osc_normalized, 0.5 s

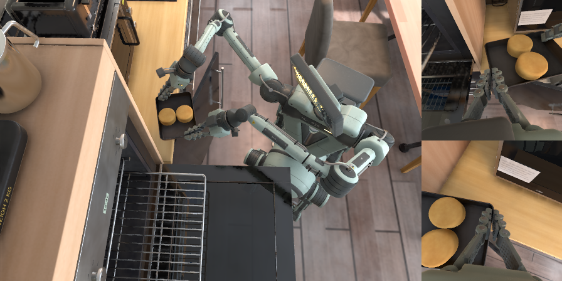R 347 -554 1037, 39 -41 -82, -75 -66 -2, 3. L 429 -372 1037, 43 -65 -63, -79 -61 9, 4. Camera 779 -26 2104, -32 -23 -92, -54 84 -2

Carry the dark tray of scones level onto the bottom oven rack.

[0.038, 0.520, 0.444, 0.000, 0.000, 0.000, 1.00, 0.040, 0.522, 0.444, 0.000, 0.000, 0.000, 1.00]
